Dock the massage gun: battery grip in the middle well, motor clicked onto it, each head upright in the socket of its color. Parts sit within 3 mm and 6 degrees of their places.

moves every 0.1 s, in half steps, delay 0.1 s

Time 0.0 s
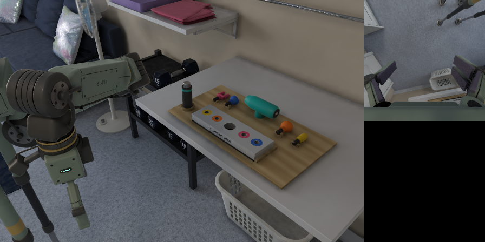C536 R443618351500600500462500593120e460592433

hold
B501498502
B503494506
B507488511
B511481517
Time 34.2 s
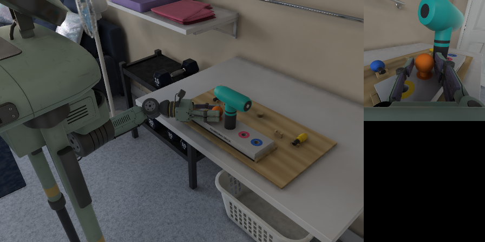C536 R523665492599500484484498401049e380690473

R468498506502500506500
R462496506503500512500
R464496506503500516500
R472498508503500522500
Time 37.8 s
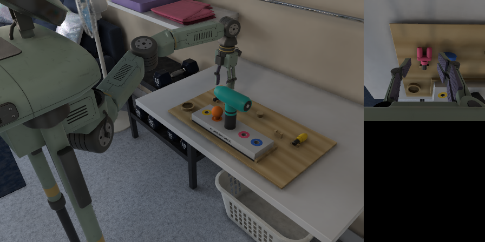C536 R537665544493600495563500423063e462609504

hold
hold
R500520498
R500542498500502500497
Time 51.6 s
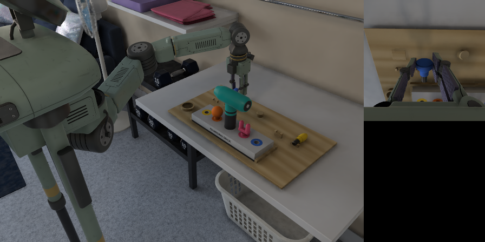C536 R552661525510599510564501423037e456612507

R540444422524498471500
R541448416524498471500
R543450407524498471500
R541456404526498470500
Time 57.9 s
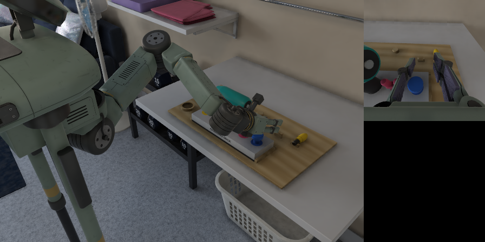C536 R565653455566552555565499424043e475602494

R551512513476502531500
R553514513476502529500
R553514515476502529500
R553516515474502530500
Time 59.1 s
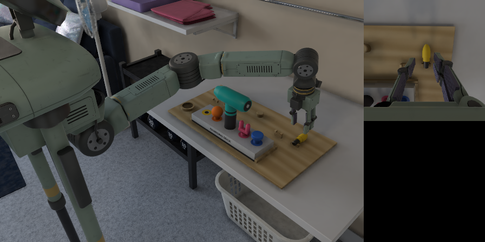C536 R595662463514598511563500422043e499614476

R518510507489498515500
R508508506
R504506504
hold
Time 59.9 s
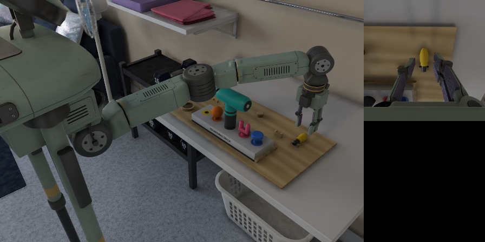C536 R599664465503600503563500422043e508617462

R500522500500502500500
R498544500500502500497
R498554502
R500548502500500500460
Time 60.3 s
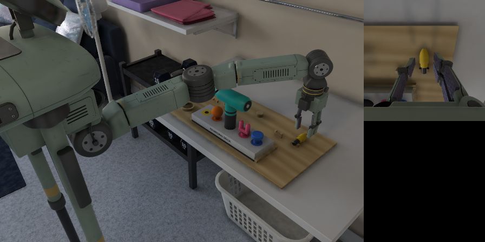C536 R599670465503600503562500422041e507620464

R500534498500500498460
R500518500
hold
hold
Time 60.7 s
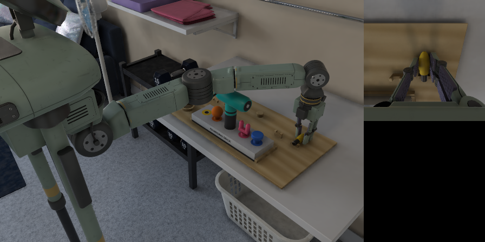C536 R599676465504600503562500422025e506622466

hold
R500492500
R500480500
R500464500504504496500
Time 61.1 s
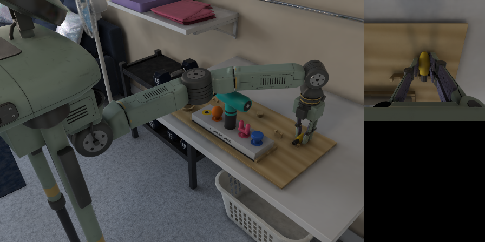C536 R599676465504600503562500422024e506622466

R500454502508508492500
R493450514509512485500
R482454531511514481500
R471458548513516475500
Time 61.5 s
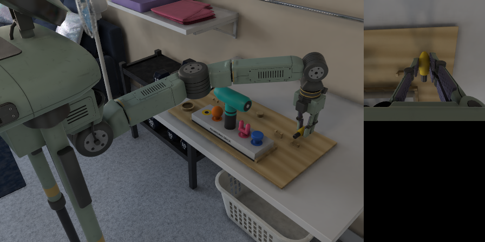C536 R598666467512599508557500418024e500616475

R463464556513518473500
R454466567512520471500
R446470573512520471500
R440472577510520469500
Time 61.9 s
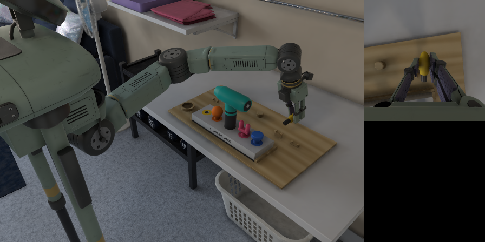C536 R591659477530594515548499412024e486613490

R434476580510520467500
R430480580510520467500
R428482578508520469500
R426484574508518467500e360550546
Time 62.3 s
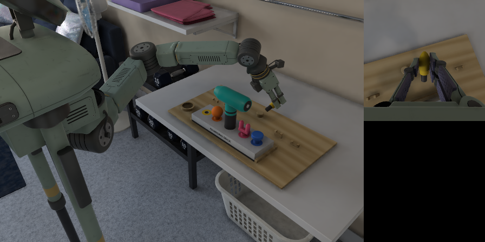C536 R577654493553583516534497406024e458615507

R420488571506518466500
R419492561506518466500
R419496553506516466500
R418500537504516466500
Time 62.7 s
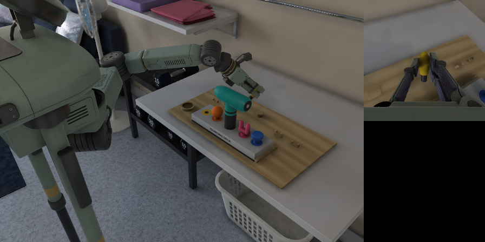C536 R561651508573567512520496402024e428627514

R417504525504516466500
R417508513504514464500
R418512501504514464500
R419514489502514464500
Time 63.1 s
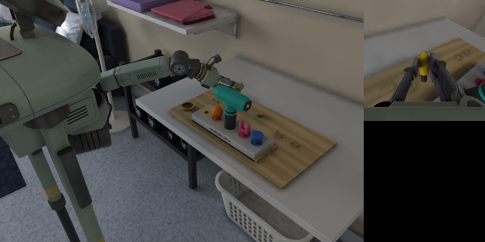C536 R543652513589546506509496400024e401646509

R421516482502514464500
R429516476500512466500
R434516474500512466500
R440516471500512468500
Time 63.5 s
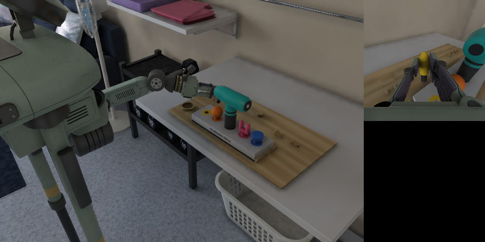C536 R525654509598518498498498400024e379672488

R446516473498512472500
R461516476499510478500
R471514480499508482500
R485512487
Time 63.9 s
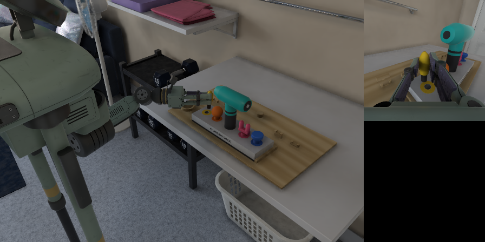C536 R515657504600498492492499400024e379692469

R496510494
hold
hold
hold
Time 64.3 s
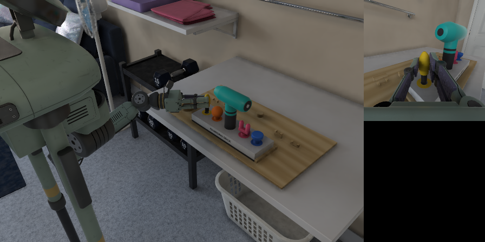C536 R514658503599496490490499400024e379694467

R500502500
R500504500
R498508500498502498500
R498510500
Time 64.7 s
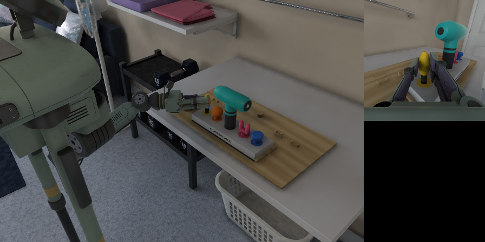C536 R514659503599496490490499401024e379694467

R500510500
R502510500
R500512500
R500512500
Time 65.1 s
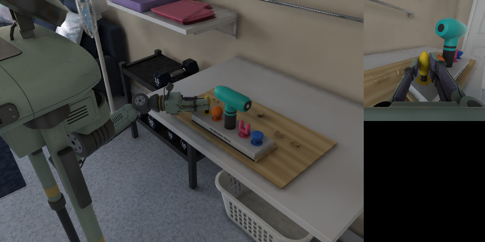C536 R514661503599495489489498401024e380696466

R500510500
R500510500
R500512500
R500512500
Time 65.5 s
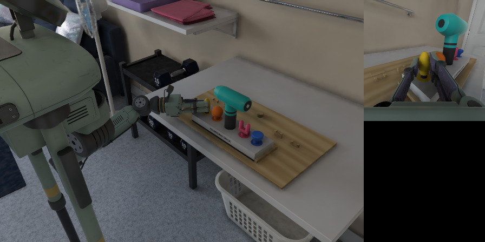C536 R514663503599495489489498401024e381697464

R500510500
R500510500500500502500
R500510500
hold
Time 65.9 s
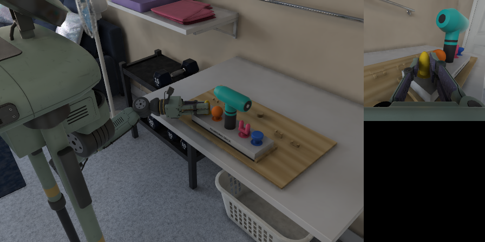C536 R514666503599496490489498401024e381698463

R500504500
hold
hold
R500500500500500500500
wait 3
R500500500500500500510
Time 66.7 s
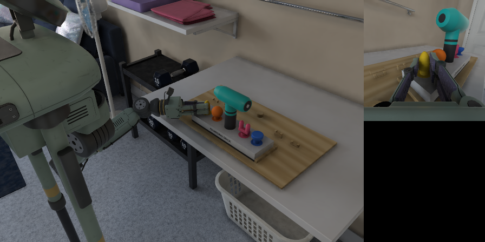C536 R514666503599495490490498401024e381698462

R500500500500500500508
hold
hold
hold
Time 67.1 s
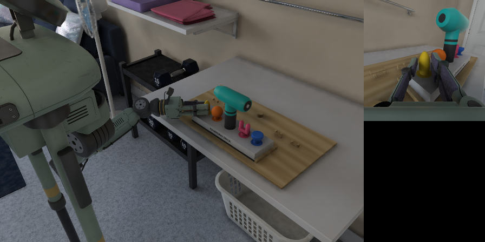C536 R514666503599495490490498401032e381698462

hold
R500488500
R500470500500500502500
R500442500500500506500
R500422502501500512500
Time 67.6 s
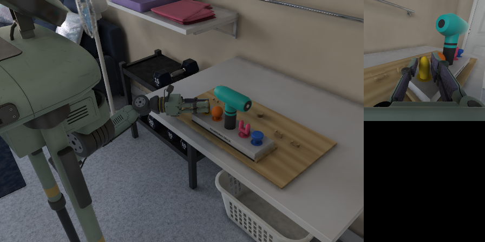C536 R514662503599496489489498401032e380696465

R494414506503500516500
R489418515503500518538
R483426521503500518500
R481436525501500518500
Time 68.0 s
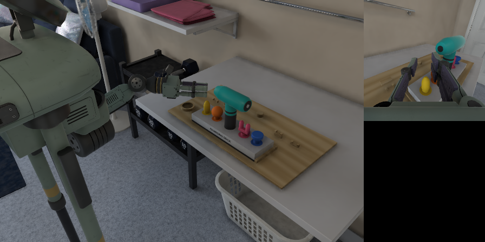C536 R512643505599510489490499401039e373672483

R481450525501500516500
R483462521501500514500
R491478513
hold
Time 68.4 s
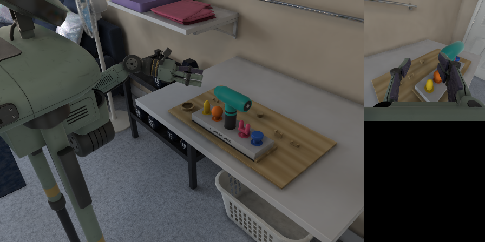C536 R508635509597520489490498401069e371660488

hold
hold
hold
hold
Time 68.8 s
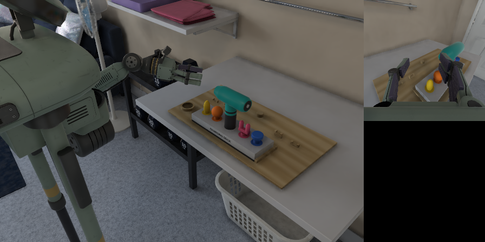C536 R508634510597520489490498401070e371659488

hold
hold
hold
hold
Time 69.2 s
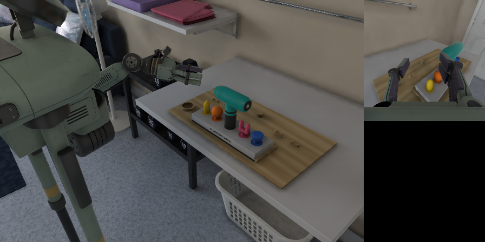C536 R508634510597520489490498401070e371659488

hold
hold
hold
hold
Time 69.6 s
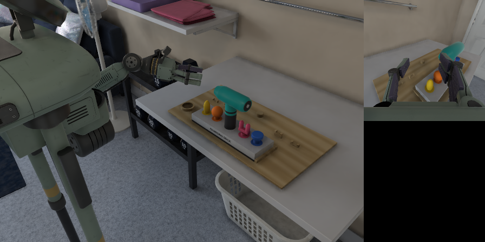C536 R508634510597520490490498401070e371659488

done
